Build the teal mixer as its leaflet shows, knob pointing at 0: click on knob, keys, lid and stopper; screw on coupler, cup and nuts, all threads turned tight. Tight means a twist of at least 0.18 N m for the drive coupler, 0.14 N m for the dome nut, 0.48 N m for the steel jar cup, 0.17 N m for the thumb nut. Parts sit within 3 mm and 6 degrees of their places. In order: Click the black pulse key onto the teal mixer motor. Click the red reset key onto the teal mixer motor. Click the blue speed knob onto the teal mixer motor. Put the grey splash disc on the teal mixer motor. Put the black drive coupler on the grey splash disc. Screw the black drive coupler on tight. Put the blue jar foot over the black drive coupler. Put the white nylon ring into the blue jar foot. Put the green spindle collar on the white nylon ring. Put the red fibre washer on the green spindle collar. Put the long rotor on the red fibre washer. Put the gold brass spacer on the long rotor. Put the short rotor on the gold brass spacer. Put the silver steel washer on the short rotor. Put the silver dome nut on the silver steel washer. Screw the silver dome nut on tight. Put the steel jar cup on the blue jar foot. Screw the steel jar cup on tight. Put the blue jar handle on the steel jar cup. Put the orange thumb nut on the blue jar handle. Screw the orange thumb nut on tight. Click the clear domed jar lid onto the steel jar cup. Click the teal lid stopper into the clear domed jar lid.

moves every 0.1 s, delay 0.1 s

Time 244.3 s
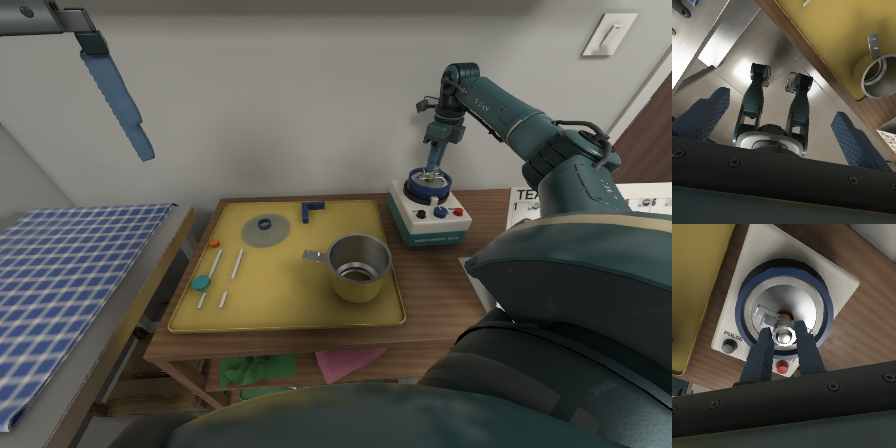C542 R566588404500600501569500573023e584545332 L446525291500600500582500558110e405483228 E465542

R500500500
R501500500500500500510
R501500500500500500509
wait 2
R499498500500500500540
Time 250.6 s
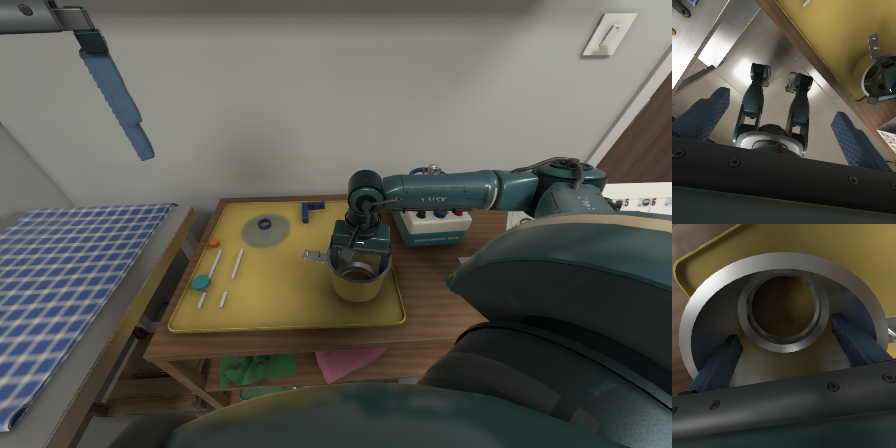C542 R512617338500600499401500514096e586555329 L446524291500600500582500558110e405483229 E465542

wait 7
R500501500
R500498500
R500488500
R500477501500498501500
R504472505500487501500
R509473511500476500500
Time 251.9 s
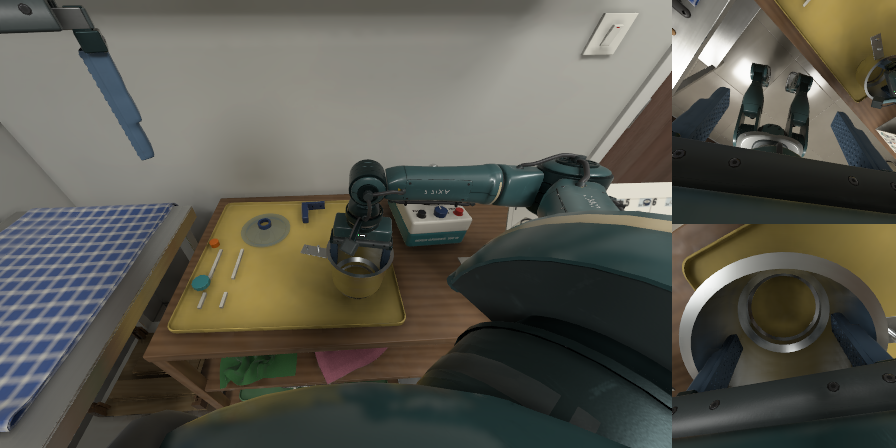C542 R512611338499600499401499510096e587554329 L446524291500600500582500558110e405483228 E465542

R514479517500470500500
R518485521500468500500
R520489523500467500500
R520492524501467499500
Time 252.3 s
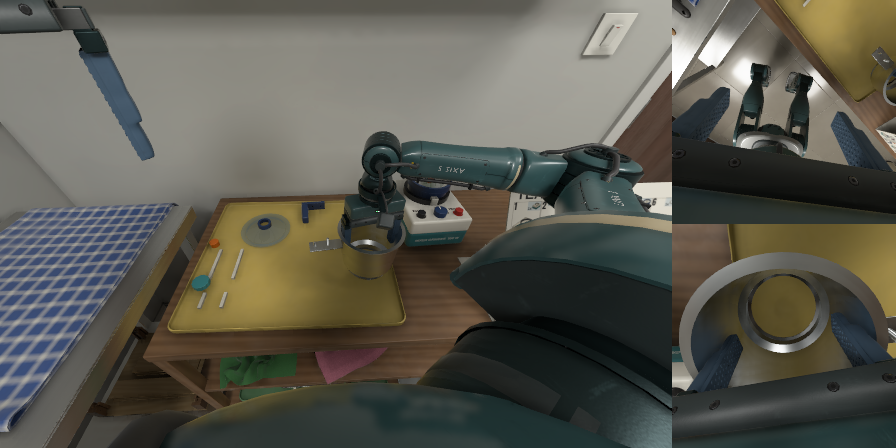C542 R518603346499600499406499465096e591549327 L446524291500600500582500558110e405483228 E465542

R520493524501468499500
R520494524500468500500
R519494522500470500500
R516495519501475500500
